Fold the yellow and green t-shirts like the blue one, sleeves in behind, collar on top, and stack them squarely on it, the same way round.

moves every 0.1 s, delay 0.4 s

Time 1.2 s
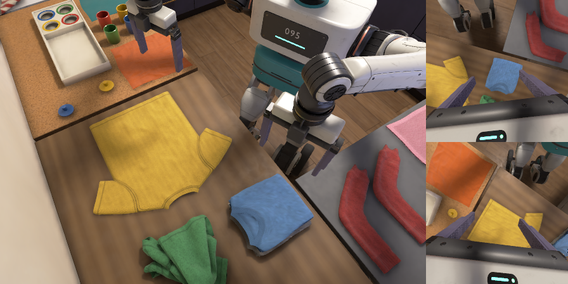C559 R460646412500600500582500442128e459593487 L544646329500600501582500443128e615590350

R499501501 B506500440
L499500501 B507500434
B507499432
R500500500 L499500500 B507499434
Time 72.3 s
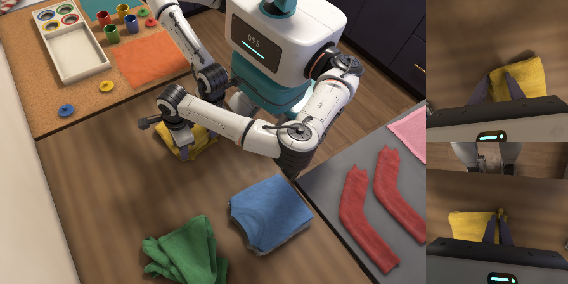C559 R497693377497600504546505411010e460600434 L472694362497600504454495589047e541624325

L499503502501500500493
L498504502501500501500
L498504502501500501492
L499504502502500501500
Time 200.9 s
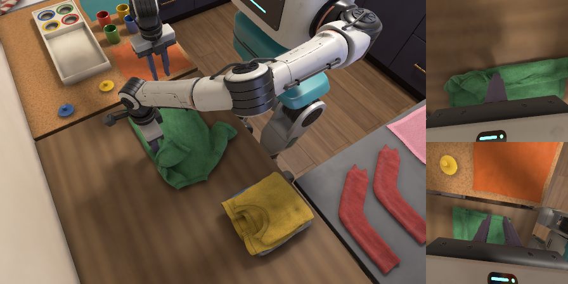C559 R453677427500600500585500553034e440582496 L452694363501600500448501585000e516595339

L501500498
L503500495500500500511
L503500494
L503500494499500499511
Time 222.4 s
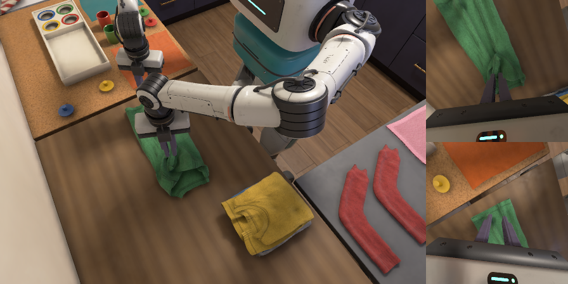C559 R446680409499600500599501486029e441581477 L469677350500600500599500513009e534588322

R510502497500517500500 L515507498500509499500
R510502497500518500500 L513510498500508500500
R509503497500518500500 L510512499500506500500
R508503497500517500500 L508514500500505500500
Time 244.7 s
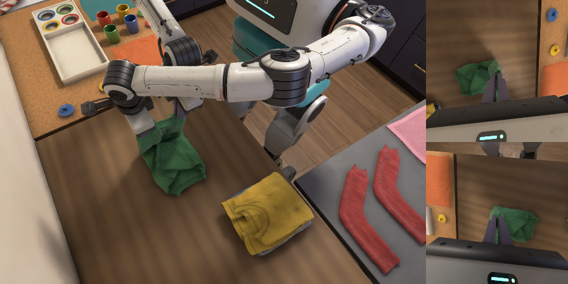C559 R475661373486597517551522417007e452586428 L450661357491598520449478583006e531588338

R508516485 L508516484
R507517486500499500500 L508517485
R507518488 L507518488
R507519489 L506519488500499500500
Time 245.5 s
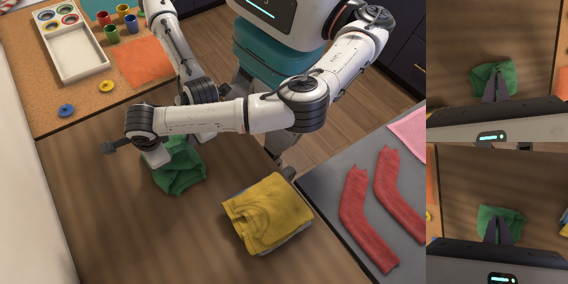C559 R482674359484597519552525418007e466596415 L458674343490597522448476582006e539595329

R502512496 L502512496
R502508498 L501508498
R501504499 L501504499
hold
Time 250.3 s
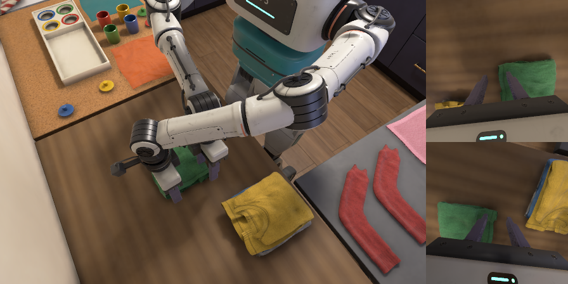C559 R494682339500600495555496416055e468604413 L469682323506600498446505584055e537593330

R491513512504500500500 L491513512502501503500
R495517507503501500500 L494517507501501503500
R497514503502501500500 L497514503
R499509501 L499510501
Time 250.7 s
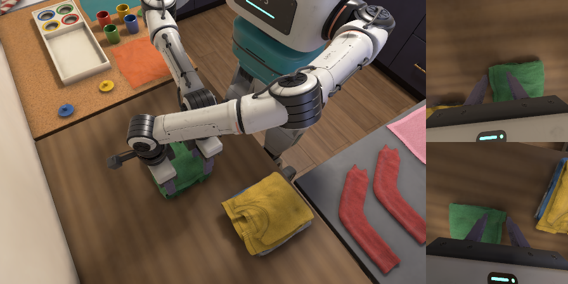C559 R489683346497600500554501416055e465603415 L465683330501600502446499584055e536595331

R500508501 L499508501
R500509500 L500509500
R500510499 L501510499
R500510500 L500510500
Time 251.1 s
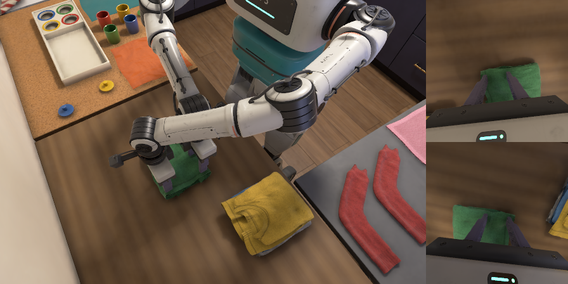C559 R486689349497600504553505415055e464606416 L462689334498600504447495585055e535598332

R501508500 L500507500
R500505500 L500505500
R500504500 L500505499
hold
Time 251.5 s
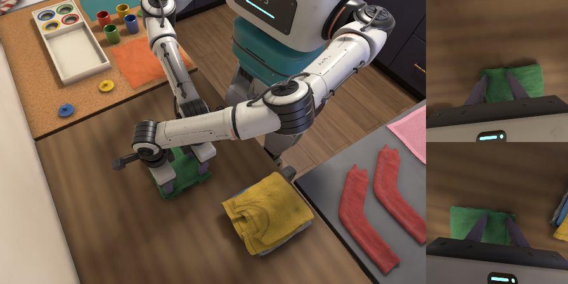C559 R486693349497600504553505415055e464609416 L462693334497600504447495585055e534601332

R501504500
R501504500501500499493 L501504500500500500493
hold
R500504500
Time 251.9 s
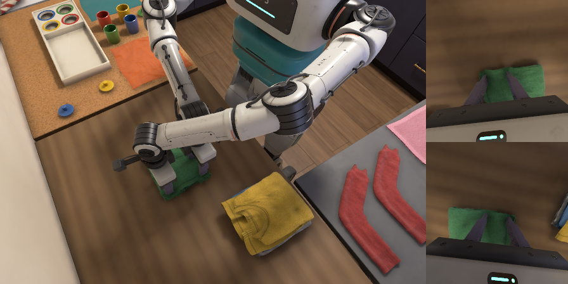C559 R486694349497600504553505415055e464610416 L461694334497600504447495585055e534602332

R500504500500500500504 L500504500
hold
hold
R500504501501500500492 L500504500500500500492
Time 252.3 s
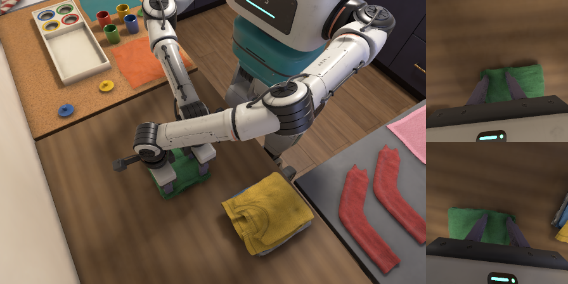C559 R486694349497600504553505415054e464610416 L462694334497600504447495585048e534602332

R500504502 L500504500501500500500
R499504502502500500490 L500504501501500500493
R498504503 L499504502501500500500
R498504503502500501490 L499504503502500501492
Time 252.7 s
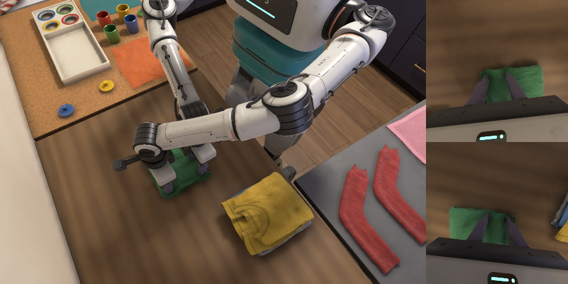C559 R486694349497600504553505415049e464610416 L461694334497600504447495585041e534602332

R498504503502500501490 L499504504
R498504503502500501490 L499504503502500501492
R498504504502500501490 L498504504
R498504504502500501490 L499504504502500500492
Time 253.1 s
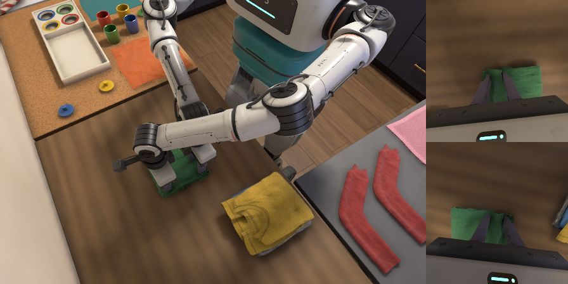C559 R486694350497600505553506416036e465610415 L461694334496600505447494585028e534602332

R498504504502500500490 L499504504
R498504503502500500490 L499504503502501501492
R498504503502500501500 L499504504
R498505504502500501493 L499505504502500500495
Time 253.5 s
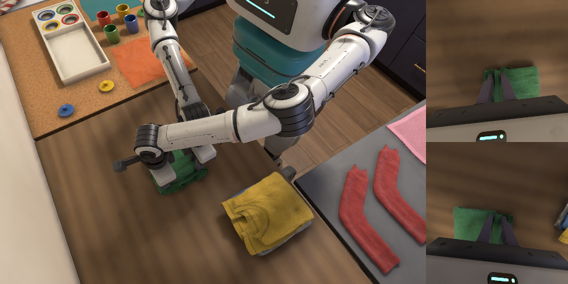C559 R485694351495600507553509416020e465610415 L460694335495600507447491584016e535602332

R498505504502501501493 L498504504502500500495
R498505504503501501494 L499504504502500501500
R497505504503500500494 L499505504
R498505504502500500495
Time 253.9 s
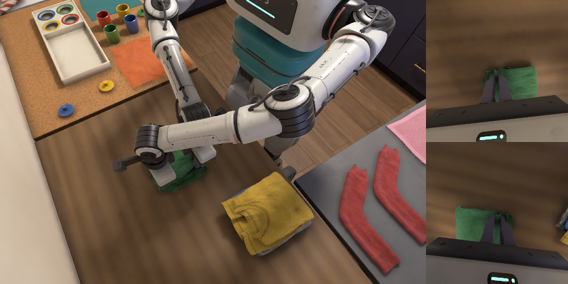C559 R485694351494599509553511416012e465610415 L460694336494599509447489584009e535603331

L499505503501500500500
hold
hold
hold
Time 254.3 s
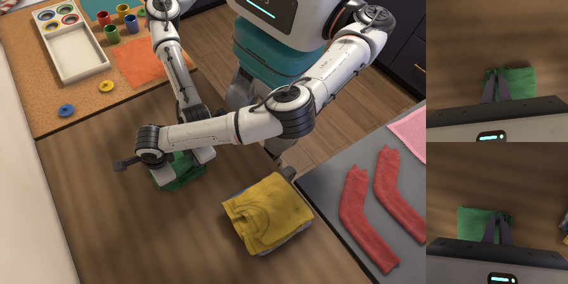C559 R484694352493599511553513416011e466610414 L460694337493599511447487584009e535603331

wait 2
R498502502 L500502502
R498499502 L500499502
R499495502500500499500 L499495501500500499500
R500491502499500499500 L500491500499500499500
R500488501498500499500 L500488501498500499500
R500487501498500499500e493489504 L500487501497500499500
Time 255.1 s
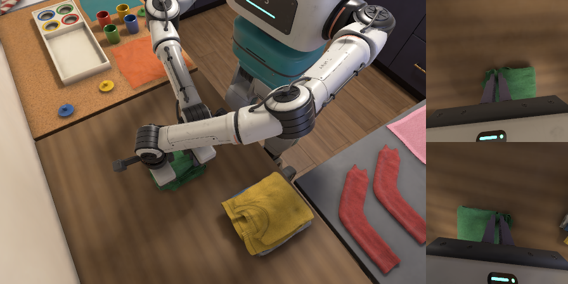C559 R484694353493599511552513416011e466609414 L459694337493599511447487584009e535603331

R499487502498500498500 L499488502497500499500
R499489502498500498500 L500489502498500498500
R500492501498500499500 L499491502
R500495501 L499495501499500499500
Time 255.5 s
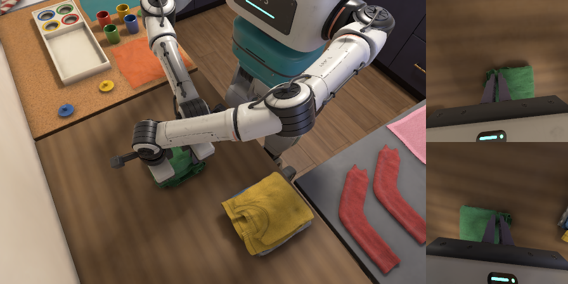C559 R484690353494599510553511416010e464607416 L459690338494599510447489584008e535600332

hold
L500500500
hold
hold
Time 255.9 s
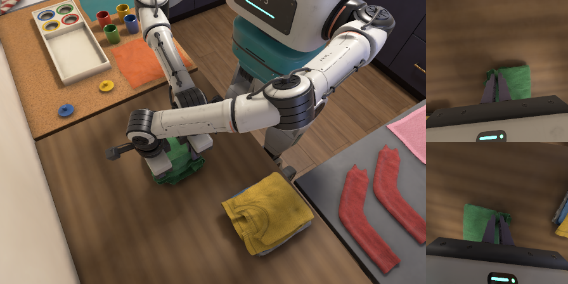C559 R484686354496600506553507415010e460604418 L459685338496600507447492584008e534597333

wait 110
R499496501499500499500 L499495501
R498491503 L498490503
R497484506499500499500 L497484506499500500500
R497479507499500499500 L497480508498500499500
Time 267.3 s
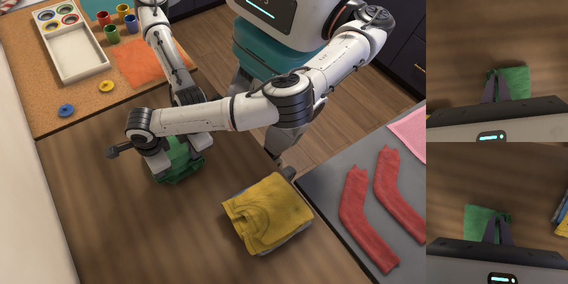C559 R484685354496600506553507415010e460604419 L459685339497600506447493584008e533597333

R497478508499500499500 L497478508498500499500
R497478509499500499500 L496478508498500499500
R496479510499500499500e489485513 L497479509498500498500
R496479511499499499500 L496479510
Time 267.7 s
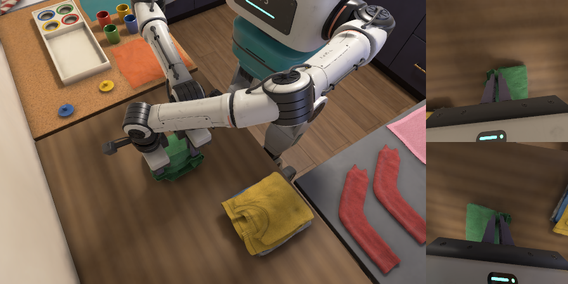C559 R483681355497600505553506415010e457602421 L458681340497600505447494584008e533595334

R496479511499498499500 L497479510499498499500
R497479511499498499500 L498479510499498499500
R498479511499497499500 L500479508499497499500
R499479510499496499500 L502478505499496499500
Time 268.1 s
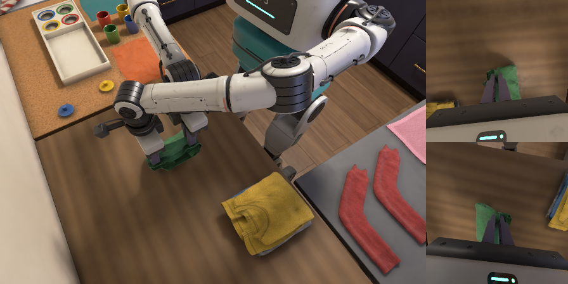C559 R481672359498600502553503415010e452596426 L457672344499600502447498585008e531589337

R501479508500494499500 L505479503500494500500
R503480506501491500500 L508480501500491500500
R503482505501490500500 L510482497500489500500
R503485505500489500500 L510485496500489500500
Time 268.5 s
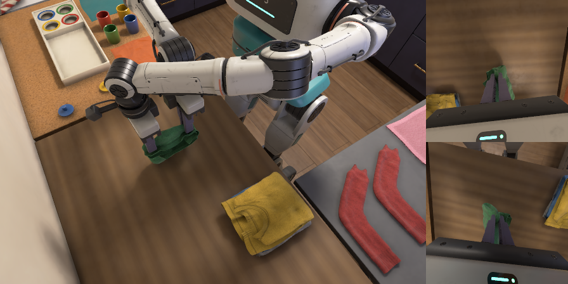C559 R480662364500600500556500417010e448591432 L456662348500600500444500583008e530584340

R502487504500489500500 L510487497500490500500
R503488504500489500500 L511488497500490499500
R504489503500489500500e501492502 L512488495500489499500e511488497
R505489503500489500500 L513490495500489500500e512487496
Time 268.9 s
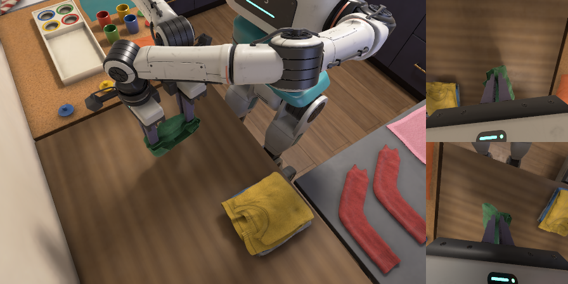C559 R481653367500600500566500425010e447587434 L459653348500600500434500575008e533578339

R506489502500489500500 L514489496501489500500
R507490501500489500500 L515489495500489500500
R508490500500489500500 L517490494500489500500
R509490499499489500500 L518490493500489499500
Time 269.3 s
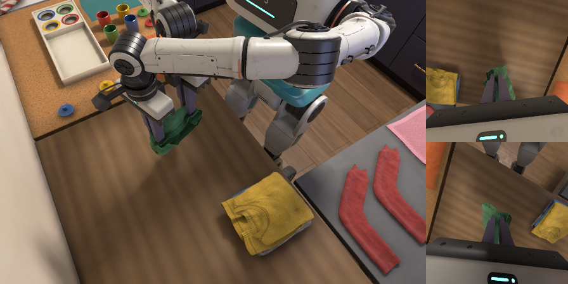C559 R482648369500600500577500437010e447584435 L464648346500600500423500564008e538573337

R510491497499490500500 L520491492500489499500
R511492496499490501500 L521492492500490500500
R512492495499489501500 L521492492500490500500
R512492495499489501500 L521492491500490499500
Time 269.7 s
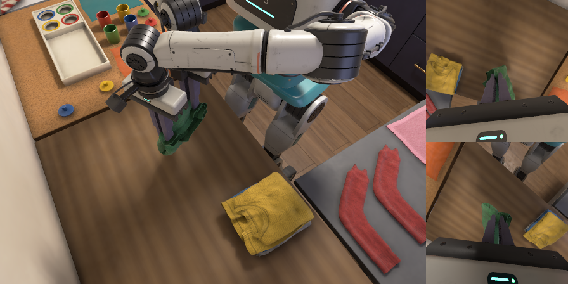C559 R485643369500600500587500451010e448582435 L471643344500600500413500550008e545568334

R511493494499490500500 L521493491500490499500
R512495493499490500500 L522494491501490500500
R512495493499490500500 L522495490501490500500
R512495493499490500500 L522496490500490499500
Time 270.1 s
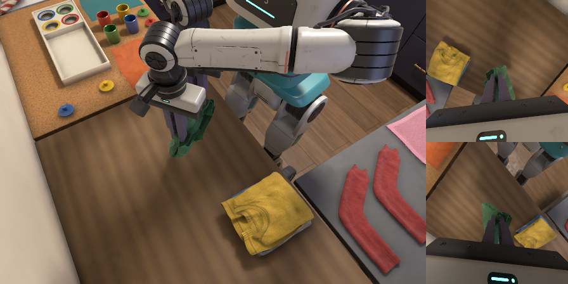C559 R490639368499600498594500465010e451581432 L480639341500600500406500535008e554565330

R512496492499491500500 L521496490500491499500
R512497491500491500500 L521496489500491500500
R512497490500491500500 L521496488500491500500
R513497490499491500500 L521497489500491499500
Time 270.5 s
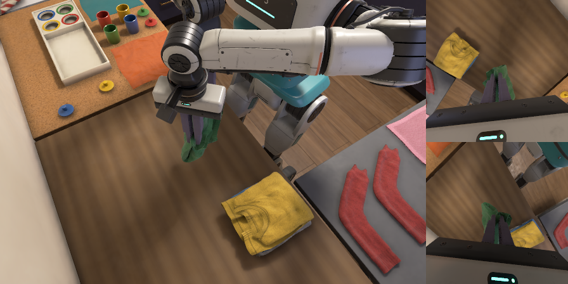C559 R495637365499600497598500480010e454580429 L489637337500600500402500521008e564563327

R513497489499492500500 L521497489500492499500
R512497488499492500500e513496491 L520498488500492500500e522498498
R511498489499493500500 L518498489500493500500
R510499491499494500500 L515499491500494500500
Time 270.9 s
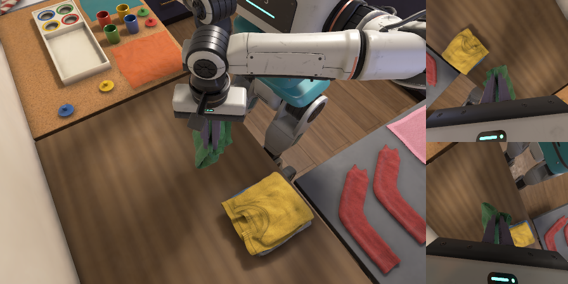C559 R500635361500600496600500494010e458580424 L499635332500600500400500507008e573562324

R507500493499496500500 L511500493500496499500
R504500495500497500500 L507500495500498499500
R502500497 L503499498
L501499500499499500500
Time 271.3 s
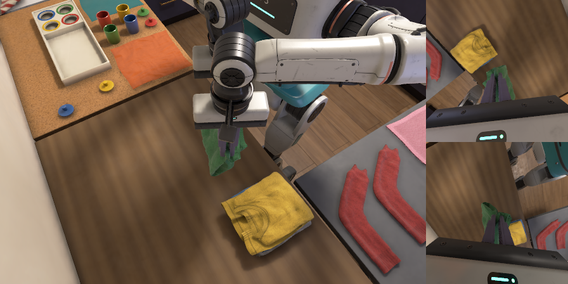C559 R506634356500600495600500506010e463579420 L507634327500600500400500495008e582561323

hold
L500500500500500500500
hold
hold
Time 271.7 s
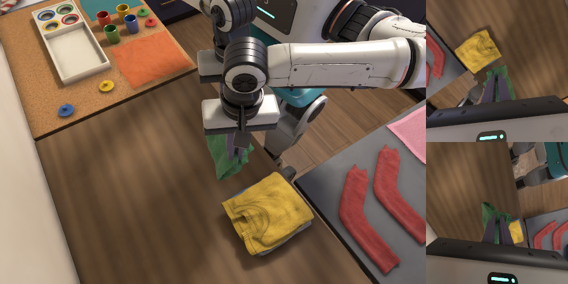C559 R508634354501600495599500510010e466579418 L511634325500600501400500491008e586562322

hold
B500500501
B500500509
B500500524
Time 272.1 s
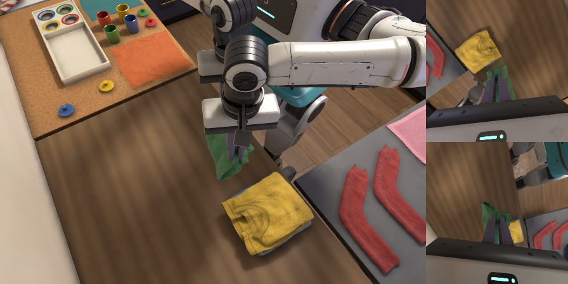C559 R508634354501600495599500510010e466579418 L511634325500600500400500490008e586562322

L501500500 B500500539
R502500500 L502500499 B500500552
B500500561
L501500500 B500500567
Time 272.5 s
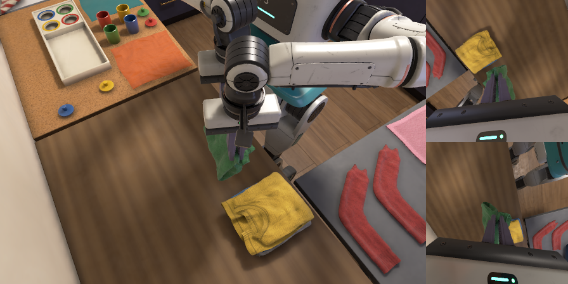C559 R509634353501600495599500511010e466579418 L512634324500600500401500489008e587562323

B500500569
B500500567
B500500561
R500500500 B500500552
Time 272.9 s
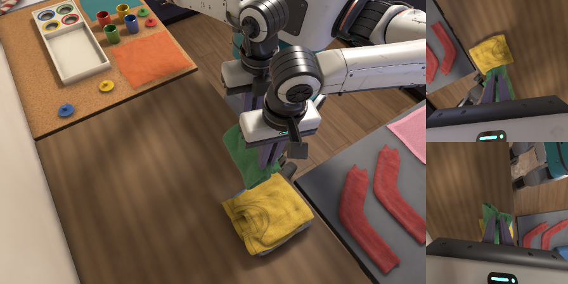C559 R523634347501600495597500526010e471579404 L530634319500600500403500475008e605562329

B500500540
B500500525
R499500500 L499500500 B500500510
R498500500 L498500500
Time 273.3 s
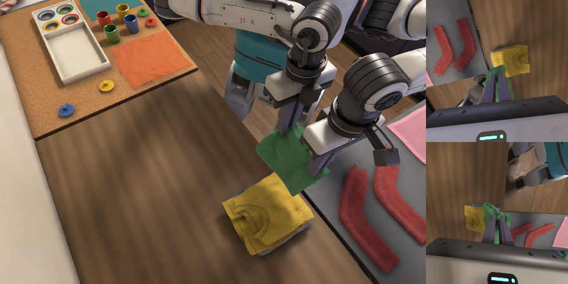C559 R543634342502600496589500545010e481579387 L556634316500600500411500455008e627562341

hold
hold
hold
hold
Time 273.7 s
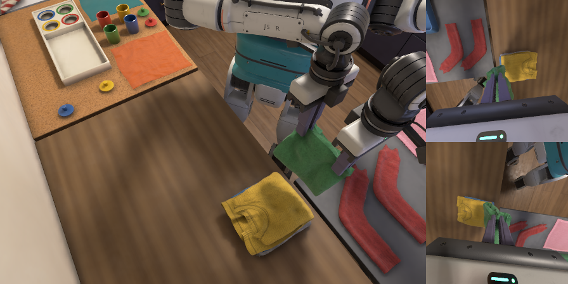C559 R552634341502600496585500552010e486579381 L567634316500600500415500448008e635562347

hold
hold
hold
R502503500501500498500 L502502500501500499500
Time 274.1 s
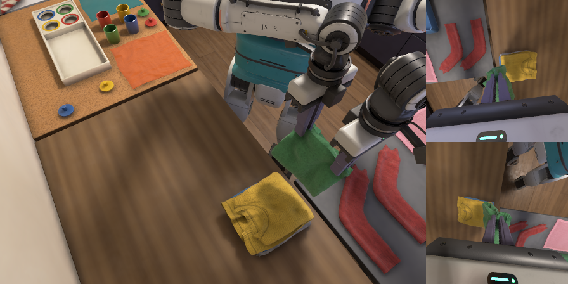C559 R551634341503600496585500552010e485579381 L566634316500600500415500448008e635562347

R504506500502500497500 L504505500502500497500
R507511499503500495500 L506509499503500494500
R509515499504500493500 L507512498504500493500
R508517499505501492500 L507514498505501492500
